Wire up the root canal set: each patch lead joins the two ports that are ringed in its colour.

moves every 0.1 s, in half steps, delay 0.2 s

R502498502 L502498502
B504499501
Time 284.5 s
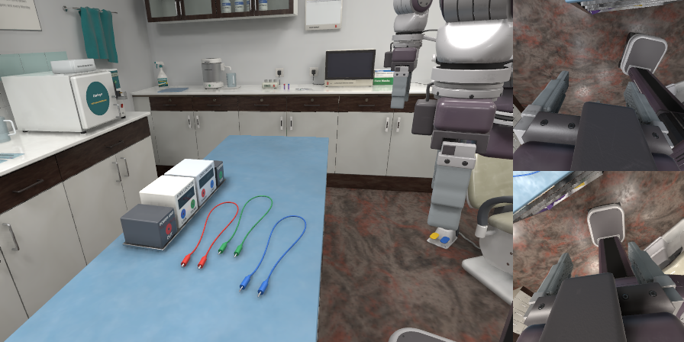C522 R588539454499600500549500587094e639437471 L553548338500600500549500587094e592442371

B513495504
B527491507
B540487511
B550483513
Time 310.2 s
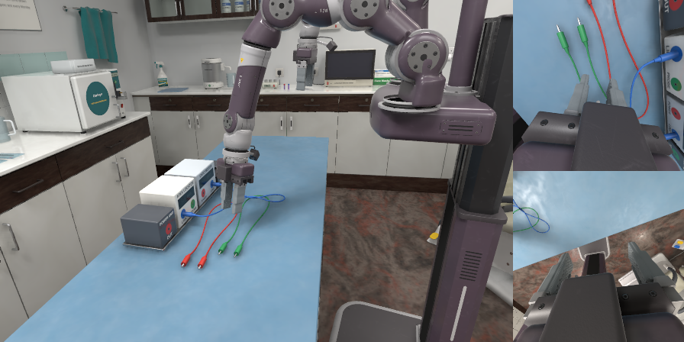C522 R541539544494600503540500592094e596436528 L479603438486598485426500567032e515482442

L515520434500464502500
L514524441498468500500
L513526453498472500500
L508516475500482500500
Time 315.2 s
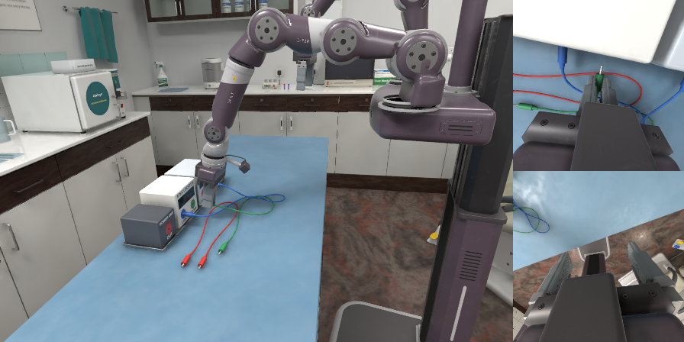C522 R541539544494600503540500592094e596436528 L460610460481598506527500596011e508494449

hold
hold
L492500503
L481500503500498502500
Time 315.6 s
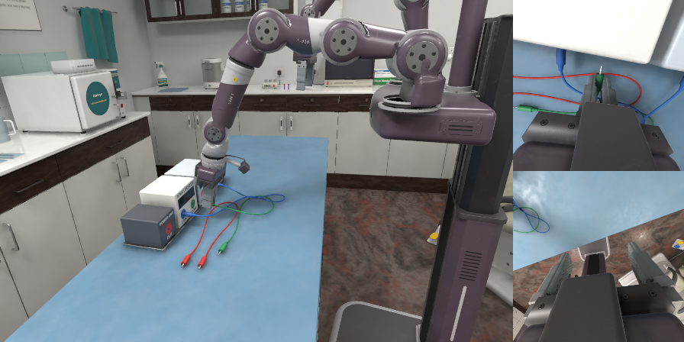C522 R541539544494600503540500592094e596436528 L460610460480598506528499596011e508494449

L479500505
L483498504
L485496504
L485496506
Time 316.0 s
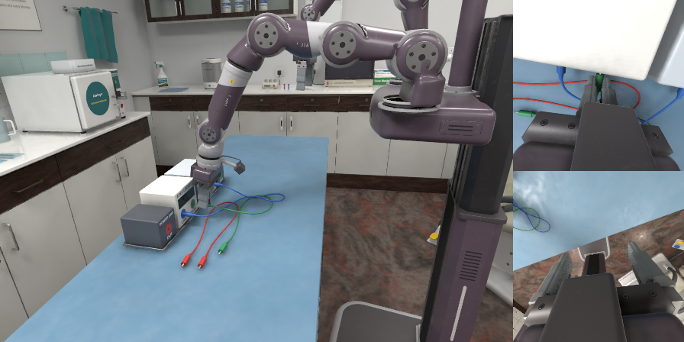C522 R541539544494600503540500592094e596436528 L456610461480598506527500596011e508496449

L481498505
L477498505
L477496505500500502500
L475496507
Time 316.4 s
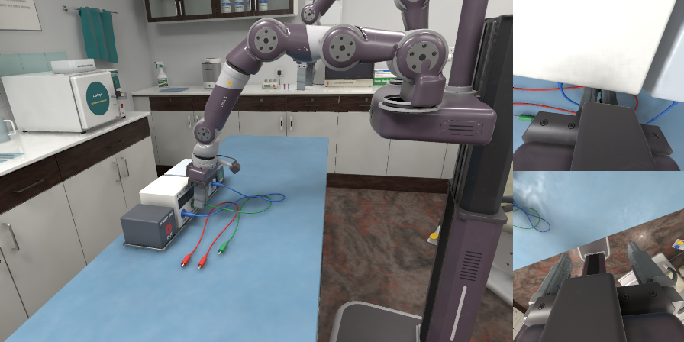C522 R541539544494600503540500592094e596436528 L454610462481598506527500596011e507498449

hold
hold
hold
L490498503
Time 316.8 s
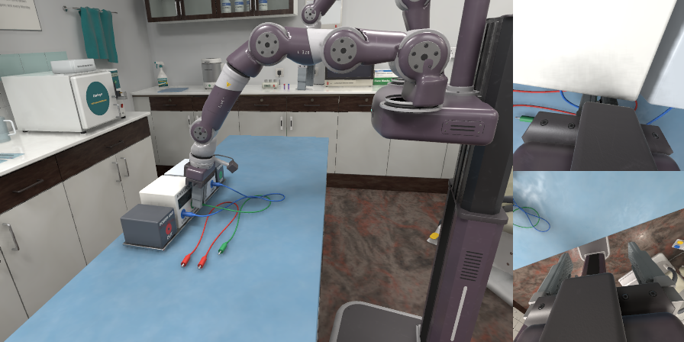C522 R542538544494600503540500592094e596437528 L452610462481598505527500596011e507501450

L496498499
L500498498
L504496499
hold
L504496499500500500520
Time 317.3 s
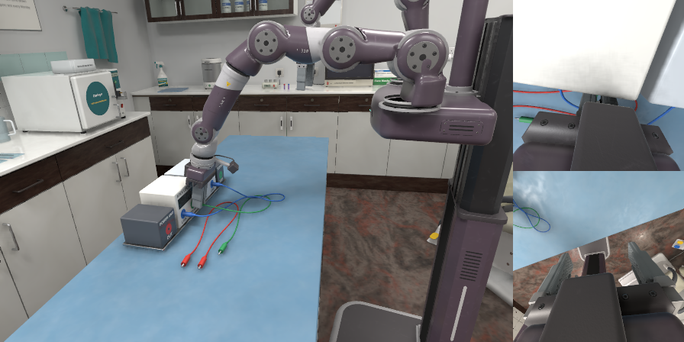C522 R541539544494600503540500592094e596437528 L452610462480598506527500596011e507499449

hold
hold
hold
hold
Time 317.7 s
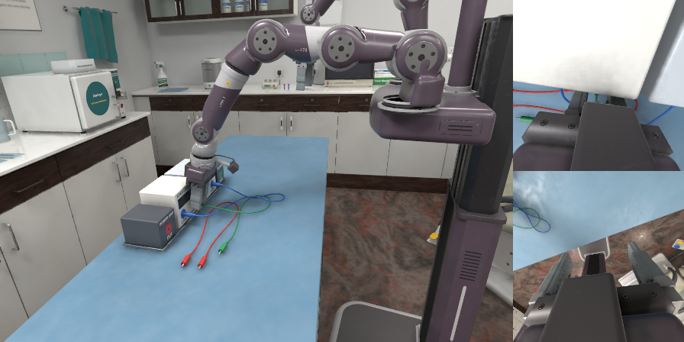C522 R541539544494600503540500592094e596436528 L453610462480598506527500596031e507499449

hold
L508482499500498500500
L515464496500494500500
L519460495500486500500
L520470491500478500500
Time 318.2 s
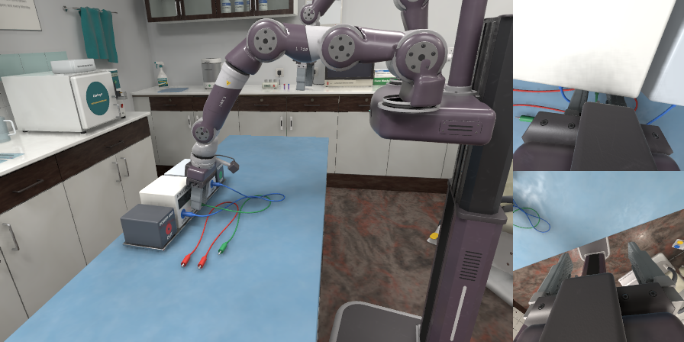C522 R541539544494600503540500592094e596437528 L453609462480598506527500596031e508497449

L523476483500468500500
L526480473500462500500
L525486465500462500500
L522494461498462500500
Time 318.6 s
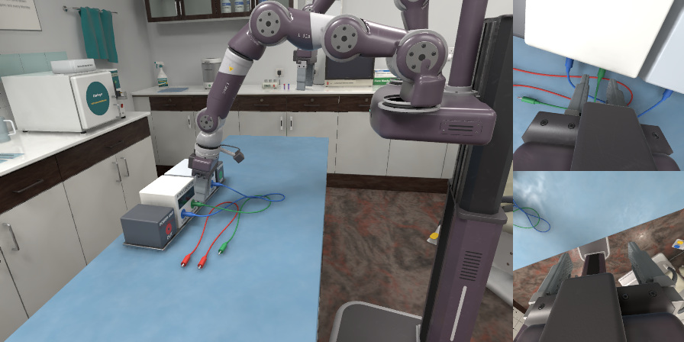C522 R541539544494600503540500592094e596437528 L457603460479598503512500599031e509489449

L520500458498460500500
L520502458500460500500
L518502458500460500500
L518502458500460500500
